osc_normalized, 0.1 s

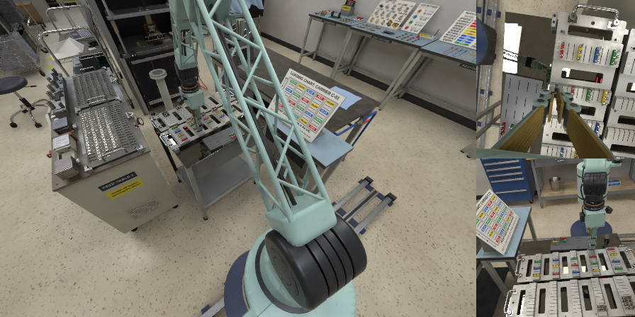R 870 -107 86, -1 0 -100, 100 7 -1, 6. Camera 43 167 795, 53 -36 -77, -56 -83 0

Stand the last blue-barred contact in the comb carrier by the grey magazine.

[-0.002, 0.001, 0.000, 0.000, 0.000, 0.000, 1.00]
